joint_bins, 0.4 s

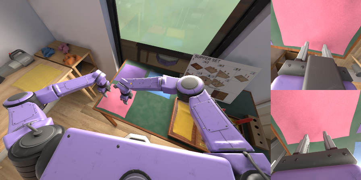R joints 88 -10 65 74 73 78 -18, 415 130 36, 0 -1 -100, 98 -19 0, 47. L joints 54 67 105 108 44 91 93, 450 307 34, 0 -1 -100, -98 19 -1, 47. Torso joints 768. Base. Head 10 58. Camera 118 12 690, 52 9 -85, 17 -99 0

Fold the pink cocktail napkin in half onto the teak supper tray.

126 127 127 126 128 127 128 128 127 127 127 127 128 126 128 127 128 128 128 128 128 128
